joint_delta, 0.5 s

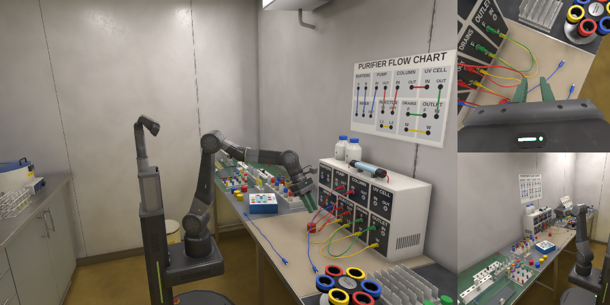R joints 31 22 72 -17 60 35, 487 -398 187, 24 -44 -87, -87 -48 0, 26. Torso joints 306. Base. Camera -112 -1289 683, 26 94 -23, 96 -28 -4

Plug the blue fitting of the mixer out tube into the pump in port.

R568586428402581762500 B500500500
